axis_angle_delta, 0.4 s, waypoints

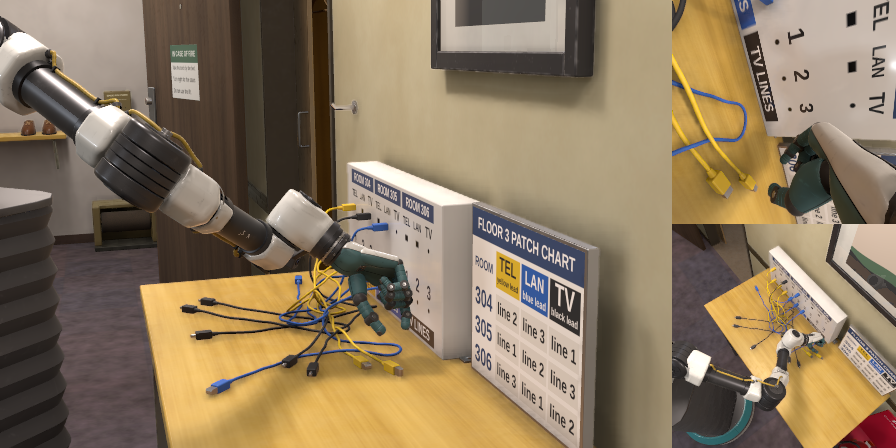R 288 -679 70, -30 -53 -79, 87 -50 0, 17, tips 15 25 124, 15 69 125, 6 44 74, -10 40 66, -21 39 59. Base. Camera -933 -1306 496, 84 50 -19, 51 -86 -2

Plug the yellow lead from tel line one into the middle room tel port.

position: -1.8 -0.6 -1.5; rotation: -0.60 0.41 0.69 1.6; gripper: 1.6; thumb: 0.0 0.0 0.0; index: 0.0 0.0 0.0; middle: 0.0 0.0 0.0; ring: 0.0 0.0 0.0; little: 0.0 0.0 0.0
